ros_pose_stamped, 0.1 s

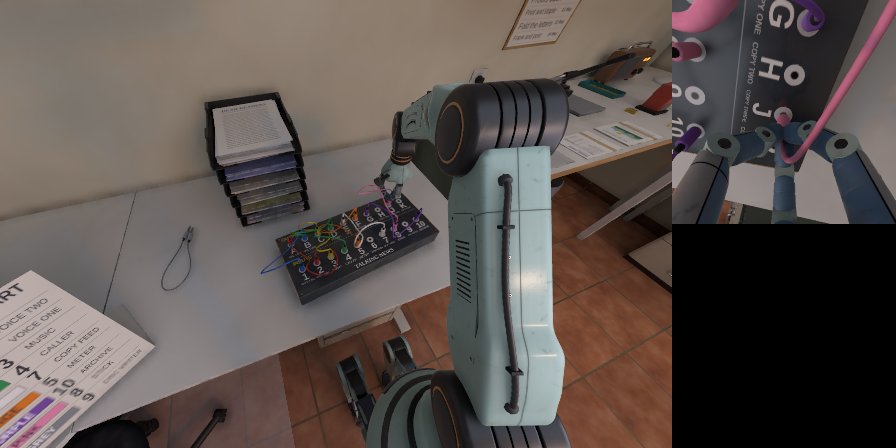R 515 -186 841, 0 -1 -100, 99 -16 0, 1, tips 0 -8 146, 7 3 146, -8 5 146. Base. Camera 52 185 1394, 58 -21 -79, -34 -94 0
pose: {position: {x: 0.5153, y: -0.1857, z: 0.8409}, orientation: {x: 0.760, y: 0.650, z: -0.002, w: 0.003}}
gripper: {position: 0.0008}
thumb: {thumb_x: 0.0000, thumb_y: -0.0078, thumb_z: 0.1465}
index: {index_x: 0.0068, index_y: 0.0034, index_z: 0.1461}
middle: {middle_x: -0.0082, middle_y: 0.0054, middle_z: 0.1464}
base: {forward: 0.0000, left: 0.0000, turn_left: 0.000}

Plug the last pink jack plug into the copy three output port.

pose: {position: {x: 0.5149, y: -0.1861, z: 0.8232}, orientation: {x: 0.760, y: 0.650, z: -0.004, w: 0.000}}
gripper: {position: 0.0120}
thumb: {thumb_x: 0.0000, thumb_y: 0.0097, thumb_z: 0.1366}
index: {index_x: -0.0135, index_y: -0.0081, index_z: 0.1317}
middle: {middle_x: 0.0134, middle_y: -0.0075, middle_z: 0.1317}
base: {forward: 0.0000, left: -0.0001, turn_left: 0.000}
